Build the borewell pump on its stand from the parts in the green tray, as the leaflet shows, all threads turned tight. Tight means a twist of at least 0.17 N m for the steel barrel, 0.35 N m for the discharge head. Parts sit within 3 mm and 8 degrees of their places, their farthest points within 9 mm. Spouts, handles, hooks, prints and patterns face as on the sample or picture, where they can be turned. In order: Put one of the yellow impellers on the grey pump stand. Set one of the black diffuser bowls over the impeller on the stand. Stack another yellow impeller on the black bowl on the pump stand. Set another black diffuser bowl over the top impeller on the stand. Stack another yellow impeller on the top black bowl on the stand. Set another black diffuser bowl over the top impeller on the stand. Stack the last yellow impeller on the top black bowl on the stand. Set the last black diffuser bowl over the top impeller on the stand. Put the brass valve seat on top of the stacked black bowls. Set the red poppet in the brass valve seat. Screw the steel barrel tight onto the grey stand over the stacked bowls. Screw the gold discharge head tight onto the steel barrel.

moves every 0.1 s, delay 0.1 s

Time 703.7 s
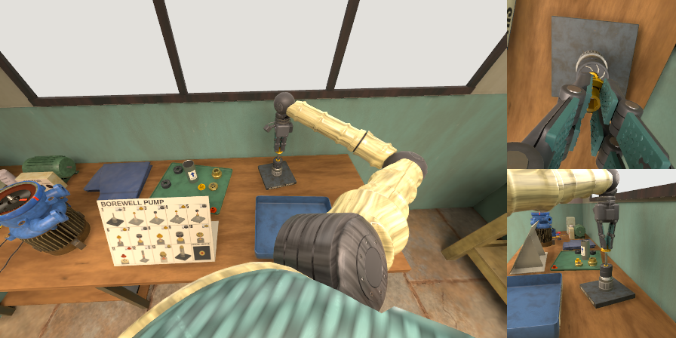C546 R532658439500600500495500600011e618613355 E445545

R500512499
R500518499
R500524499e499505499
R500523499e498506500
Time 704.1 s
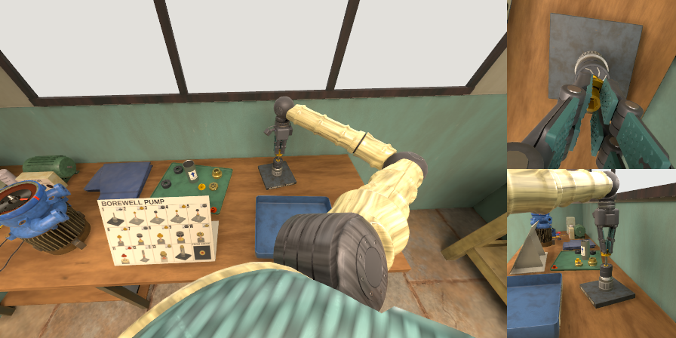C546 R532663439500600500492500600011e619613356 E445545

R499519499
R499514499
R499509499
R499505499
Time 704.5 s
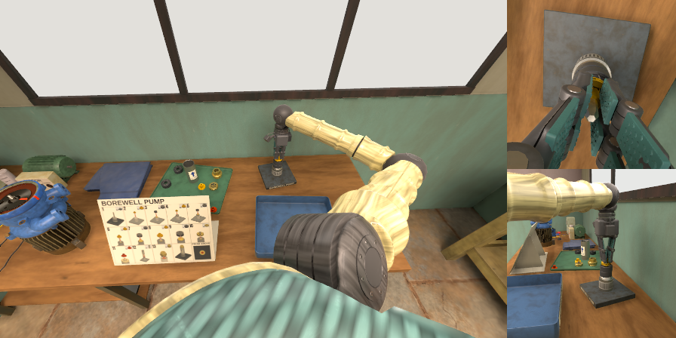C546 R532671439500600500492500600011e619615355 E445545

hold
hold
R500500499
hold
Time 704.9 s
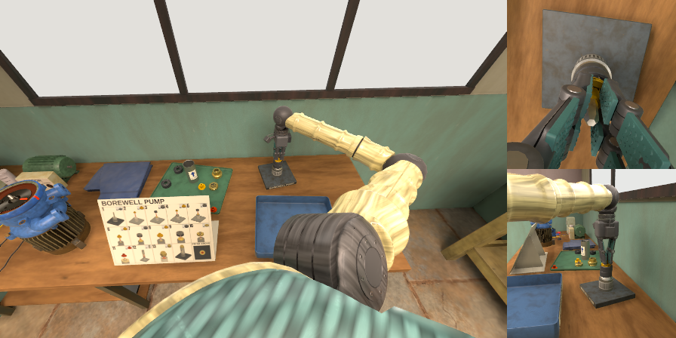C546 R532672440500600500492500600011e619615355 E445545

hold
hold
R499500499500500500516
hold
hold
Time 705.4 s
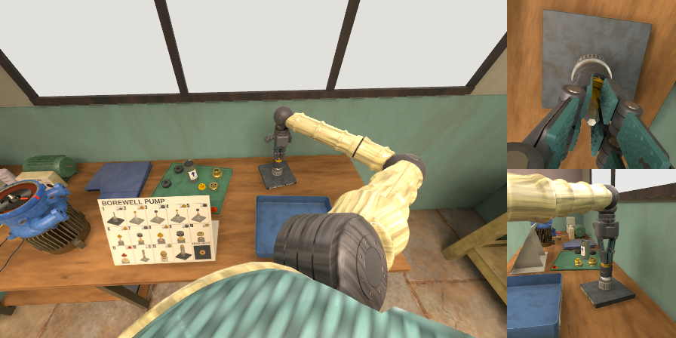C546 R533672440500600500492500600011e619615355 E445545

hold
R499496499
R499486499
R499473499
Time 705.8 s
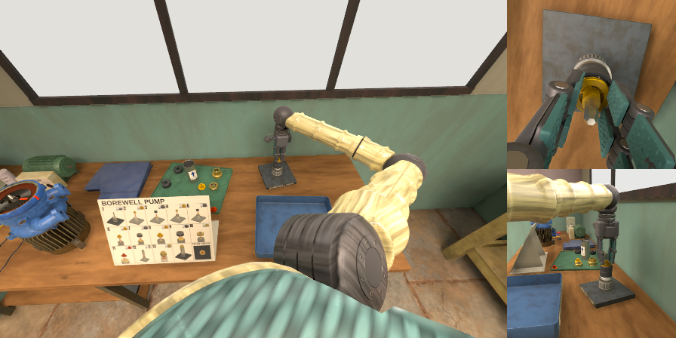C546 R532672440500600500492500600027e619615355 E445545

R497460499
R488458499500499500537
R470472500
R454488501500500499500
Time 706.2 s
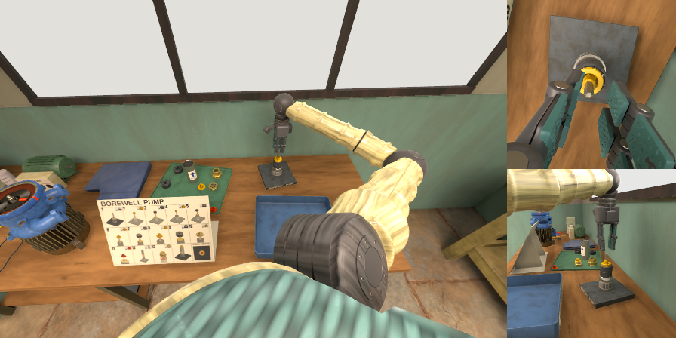C546 R530657439499600500492500600029e617612356 E445545

R446498501
R446503501
R447505501
R448504502
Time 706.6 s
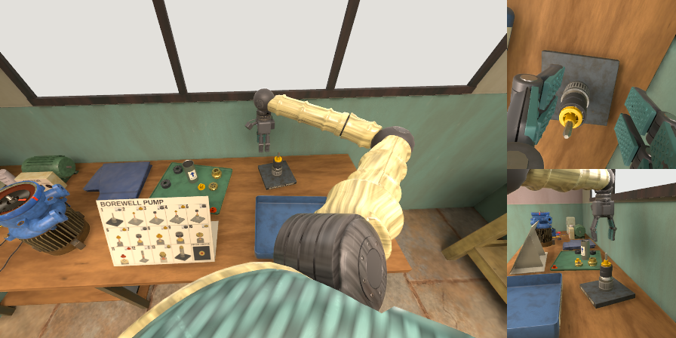C546 R508654439501600500491500600064e606597370 E445545

R450504502
R453505502
R454504501e453448525
R454504502e449450522
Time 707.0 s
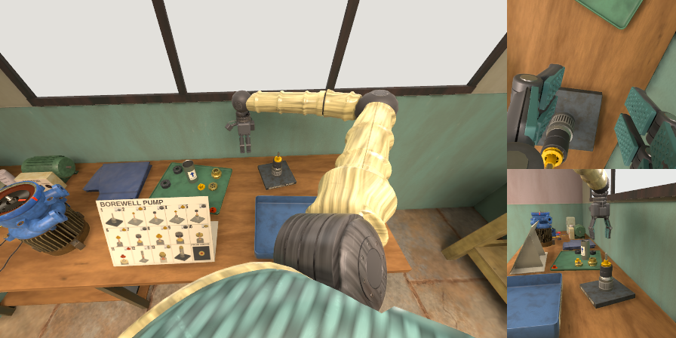C546 R486657440501600500491500600064e589574384 E445545

R452503503500501501500e447460519
R449505503
R447506503
R447506503
